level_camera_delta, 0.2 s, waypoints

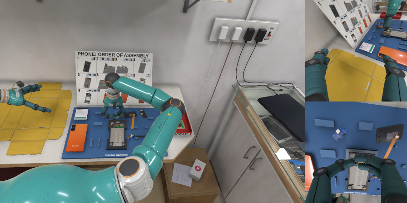R -114 797 768, 1 100 0, 97 -1 25, 3, tips 0 -12 130, 12 4 129, -12 12 132. L -443 695 758, 65 50 57, 56 18 -81, 126, tips 0 75 145, 12 -74 147, -12 -74 147. Base. Camera 849, 7 65 75, 99 -11 0

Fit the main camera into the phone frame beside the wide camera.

R490511500500499500497t500505497i500500500m500493496 L500499500500500500500t500500500 B500500500
